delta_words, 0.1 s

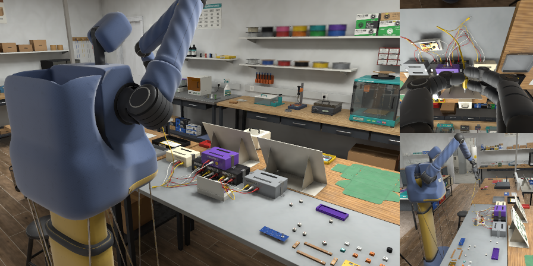R -220 390 1811, 20 96 19, -70 1 71, 0, tips 0 -15 159, 15 4 160, -15 12 160. Base. Camera 890, 0 30 95, 100 1 0

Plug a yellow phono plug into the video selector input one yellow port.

R left 15 down 39 away 25 tipnear 1 tipleft 1 close 1t500503498i500497498m500497499 B500500500
